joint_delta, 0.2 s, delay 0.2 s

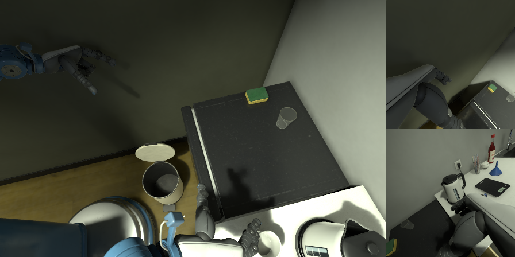R joints 12 18 -33 108 -4 -65 109, 738 -56 1147, 43 63 -65, 67 -71 -24, 136, tips 21 -15 175, 30 148 177, 6 149 178, -18 150 173, -40 147 146. L joints -45 14 29 124 27 -31 74, 418 530 1112, 68 -39 -62, -40 -91 12, 136, tips 21 16 175, 33 -146 178, 9 -149 178, -14 -57 95, -31 -55 86. Torso joints 763. Camera 670 -101 1722, 5 45 -89, 97 -23 -6

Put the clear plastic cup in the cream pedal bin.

R447468531575509347561500 L603484470528408390500482t500487501i500512500m500514500r500500499l500500499
